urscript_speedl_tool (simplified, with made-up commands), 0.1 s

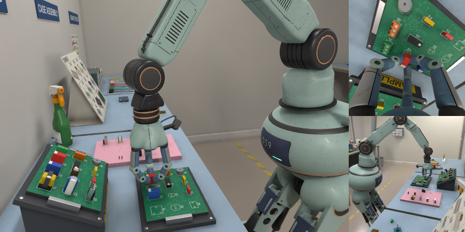R -67 346 591, 1 100 1, 19 1 -98, 12, tips 0 -15 146, 10 8 145, -10 8 144. Base. Camera 400, -1 31 95, 100 3 0

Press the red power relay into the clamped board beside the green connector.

speedl(in_tool([0.002, 0.005, 0.023, 0.00, 0.00, 0.00]), a=5)
rq_move(240)
set_thumb([0.000, 0.000, 0.000])
set_index([0.000, 0.000, 0.000])
set_middle([0.000, 0.000, 0.000])
set_base([0.000, 0.000, 0.00])
